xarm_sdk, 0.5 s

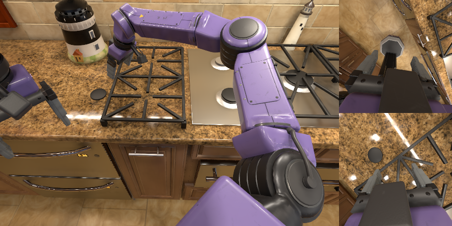R 675 -323 103, 36 12 -92, 31 -95 0, 86. L 424 -7 248, 0 0 -100, 0 -100 0, 94. Camera 106 -54 542, 47 -44 -76, -69 -73 0
right.set_servo_cartesian([675.5, -322.9, 102.8, -179.9, -22.4, 17.9])
right.set_gripper_position(780)
left.set_servo_cartesian([423.8, -7.4, 248.2, -180.0, 0.0, 0.0])
left.set_gripper_position(850)

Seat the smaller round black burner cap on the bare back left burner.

right.set_servo_cartesian([714.9, -227.8, 73.5, -179.9, -22.1, 28.8])
right.set_gripper_position(779)
left.set_servo_cartesian([424.0, -7.1, 248.1, -180.0, 0.0, 0.0])
